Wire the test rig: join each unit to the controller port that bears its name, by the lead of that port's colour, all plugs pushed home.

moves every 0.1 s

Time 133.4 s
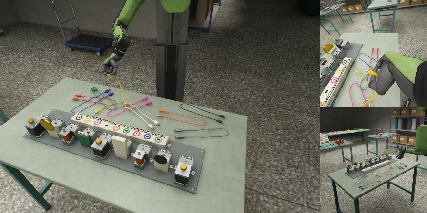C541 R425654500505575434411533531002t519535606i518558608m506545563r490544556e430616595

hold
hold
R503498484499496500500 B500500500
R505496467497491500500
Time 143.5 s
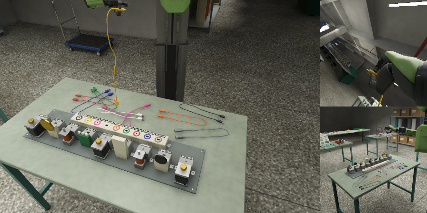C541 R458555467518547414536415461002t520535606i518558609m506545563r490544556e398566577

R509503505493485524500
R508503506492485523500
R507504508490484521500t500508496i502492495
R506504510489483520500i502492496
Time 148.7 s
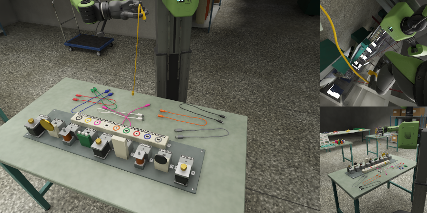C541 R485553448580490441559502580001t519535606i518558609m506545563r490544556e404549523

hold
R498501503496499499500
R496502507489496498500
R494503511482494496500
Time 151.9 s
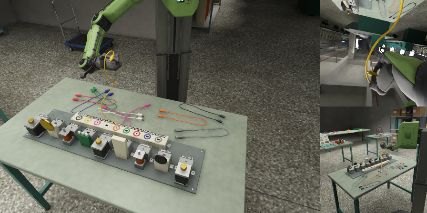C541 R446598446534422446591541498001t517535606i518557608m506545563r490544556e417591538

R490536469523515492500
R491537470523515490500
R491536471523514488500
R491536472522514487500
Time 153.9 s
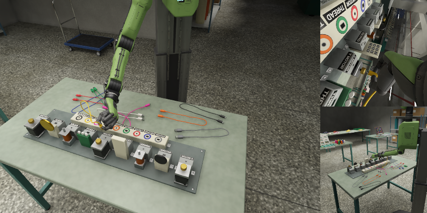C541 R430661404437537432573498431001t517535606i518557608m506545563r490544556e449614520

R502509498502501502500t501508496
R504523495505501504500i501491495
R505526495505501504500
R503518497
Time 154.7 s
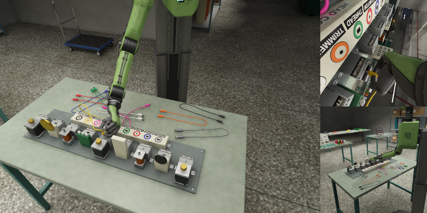C541 R431671402434538435572506430002t517535606i519557609m506545563r490544556e455614513

hold
hold
hold
R500501500499500500500
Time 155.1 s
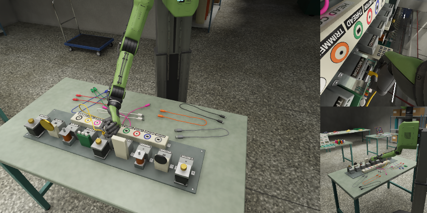C541 R431671402434538435572505430002t517535606i519557609m506545563r490544556e455614513

R500502500498499500500
R500503500
R500504500500500500500
R500505500
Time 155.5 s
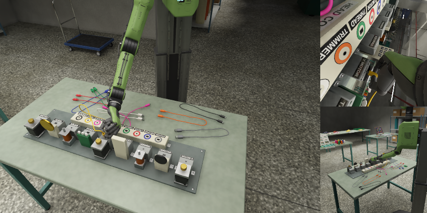C541 R431673402434537434572504431002t517535606i518557609m506545563r490544556e456614511

R500505501
R500505502t503509496
Rt503511495i502489494
Rt503512494i502488493
Rt504514493i503486492
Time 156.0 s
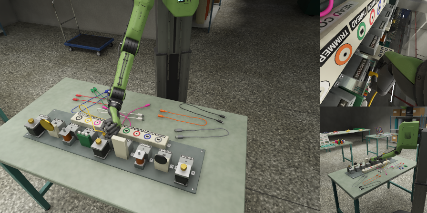C541 R431673402434537434572504431001t516535606i518557609m506545563r490544556e457614511

Rt504516491i503484490
R499501501t505517491
R499498501
R499496501
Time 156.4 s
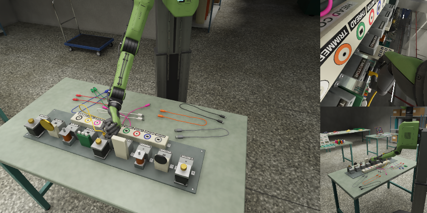C541 R431673402434537434572504431001t517535606i520557609m506545563r490544556e456614512

R499495501t503515492i502486491
R500495500t502510495i501490494
Rt502508496i501492495
Rt501508496
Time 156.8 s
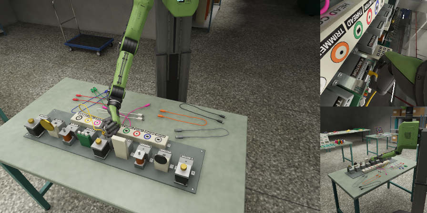C541 R431671402434537434572504431001t518535606i519557609m506545563r490544556e455614513

hold
hold
R500501499
R499501497501501501500
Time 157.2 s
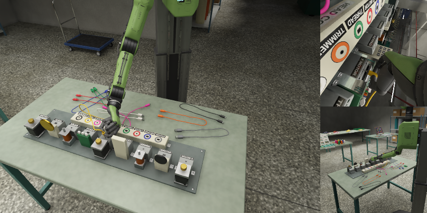C541 R431671402434537434572505431002t518535606i519557608m506545563r490544556e455614512

R500501497
R500502499
R500504501
R500504501
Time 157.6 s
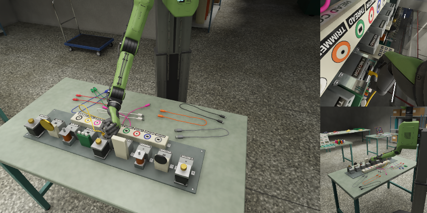C541 R431673402434537435571506430002t518535606i519557608m506545563r490544556e456614511

R501504502
R501506503
Rt502510495i501490495
R500505503501500500500t503511494i502488493
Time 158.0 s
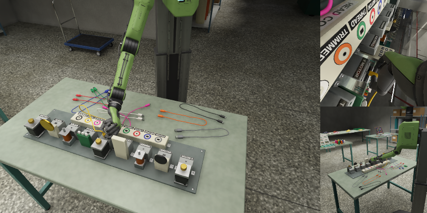C541 R431673402434537435572505430001t517535606i519557608m506545563r490544556e457614510

Rt503513493i502487492
Rt504515492i502486491
Rt504516491i499484489
Ri500483489
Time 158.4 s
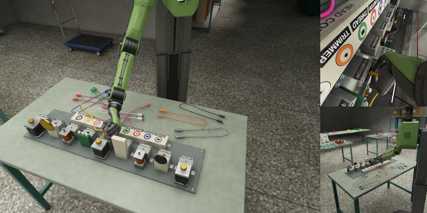C541 R431674402434537435572506431001t517535606i519557608m506545563r490544556e457614511

R499502502t504516491
R499504502
R499506502
hold
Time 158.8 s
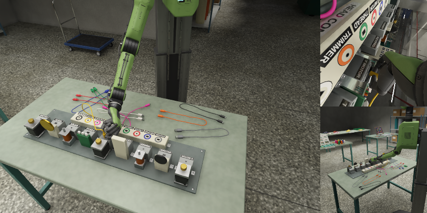C541 R431674402434537435572505431001t517535606i519558609m506545563r490544556e457614510

hold
hold
R498505503
R498506503t505521487i504479485
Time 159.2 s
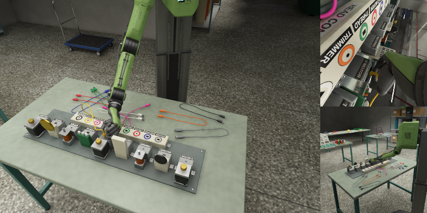C541 R431674402434537435572505431001t517535606i519558609m506545563r490544556e457614510

R498508504t505522486i504478484
R498510505
R498511505i505478484
R498513506
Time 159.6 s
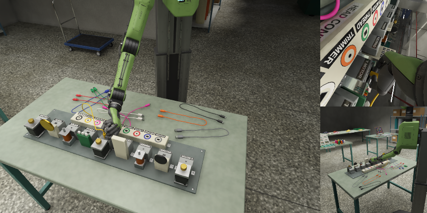C541 R431675403434536434572505431001t516536606i518558608m506545563r490544556e457614509

R498515507
R497516507
hold
hold
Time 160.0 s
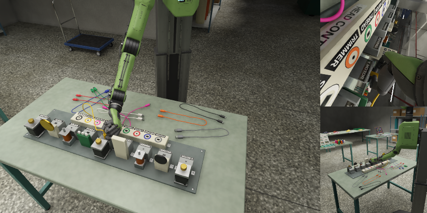C541 R431676403434536434572504431000t516536606i518558609m506545563r490544556e458613508

R498507504
R498502503
R498501502
hold
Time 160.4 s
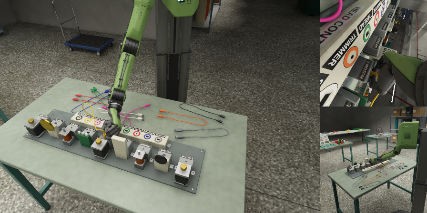C541 R431676403434537435572505431000t517536606i518558609m506545563r490544556e458614510

hold
hold
R499501501500500500500t502518489i504481487
R498500500t501507496i502492496
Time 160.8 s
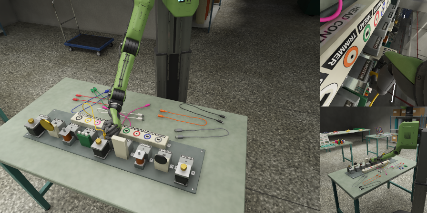C541 R431676403434537435572505430000t517536606i518558609m506545563r490544556e458614509

R498500499t500499500i500501500
R498500499500500500500t500498500i499502500
R500499501t500497501i499503500
R502498503500499500500t500496500i499503500
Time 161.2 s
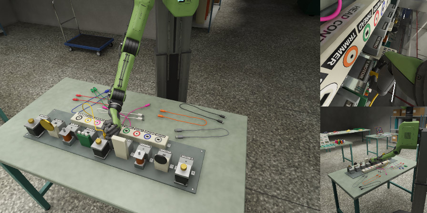C541 R431676403434537435572505430004t517534606i518561609m506545563r490544556e458614509

R506496506500498500500t500493500i499507499m500499505r500498504
R509493509500498500500t500496500i499505499m500499506r500497506
R511492512500497500500i500503499m500500506r500497506
R511492511500497500500m500500506r500499506
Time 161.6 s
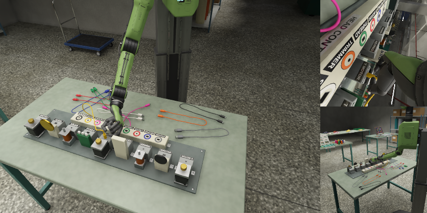C541 R435673406436537433574505433012t517528606i517566608m506544568r490541561e455616517

R507495507m500500505r500499505
Ri500499500m500499505
hold
hold
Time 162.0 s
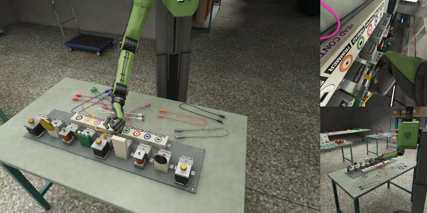C541 R436672408437538432575505434011t517528606i517566608m506544573r490540566e454617520

R504493504t500498500i500501500
R507486510501498499500
R507481521500496500500
R505479531498493500500
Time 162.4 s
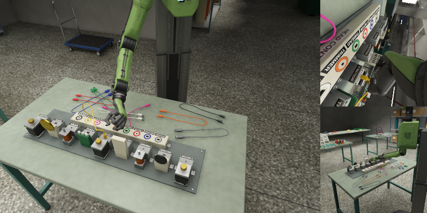C541 R439667412439538430577505436013t517527606i517567608m506543574r490540566e451617528

R494482543495489500500
R483487551493484500500
R476490554495481501500
R473491553499480501500
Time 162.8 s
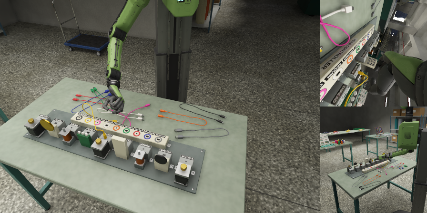C541 R434661433456533416589502454013t517527606i517567608m506543574r490540566e432607547

R472490552504479500500
R471490550508478500500
R470490549512478501500
R470490547515479501500
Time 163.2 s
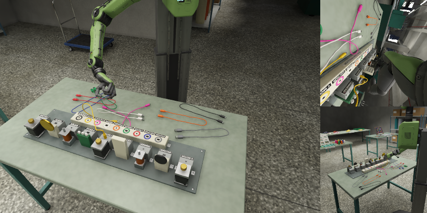C541 R424657452481540410598504481013t517527606i517567608m506543574r490540566e413583552

R471490543518481501500
R474490539520483501500
R479491531518486501500
R485493522514490501500
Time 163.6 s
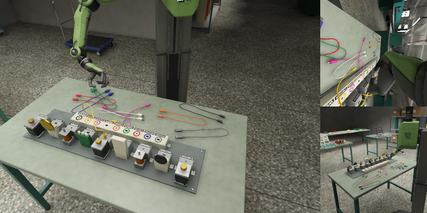C541 R413654472505565424599506512013t517527606i517567608m506543574r490540566e404561543

R491495511508495501500
hold
hold
R499500500500500500500
hold
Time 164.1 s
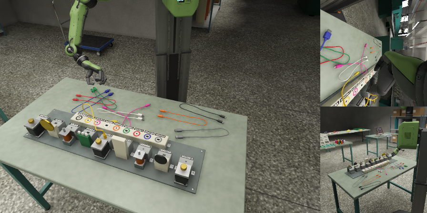C541 R411653475508571430598506517013t517527606i517567608m506543574r490540566e403557539

R500500500t501498505i499504506
Rt501488514i497516515
Rt501474517i497530516
Rt499466512i499533509
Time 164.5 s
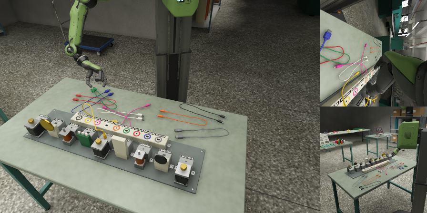C541 R411653475509571430598506517042t518509622i514590625m506543574r490540566e403557539

Rt499473504
Rt497485499
hold
Ri500501500
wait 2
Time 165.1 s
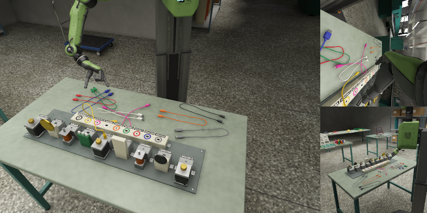C541 R411653475508570430598506517071t515488623i515606624m506543574r490540566e403557539

B503500504
B512500516
B526501535
R502501495 B539502554
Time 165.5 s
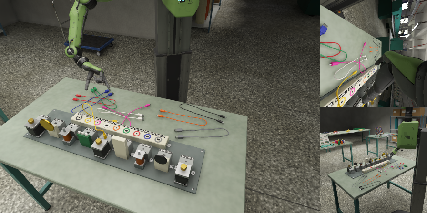C541 R415653467512570429598505521071t515488623i515605624m506543574r490540566e405558529

R504501492 B546503564
B547503564
B543503558
B534502546
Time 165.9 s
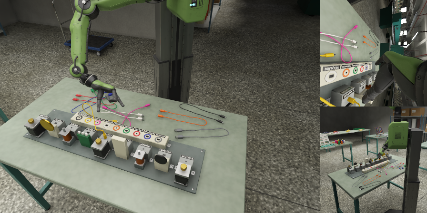C541 R442653427524571434592505539071t515488623i515605624m506543574r490540566e419557489

B520501527
R497499504
hold
hold
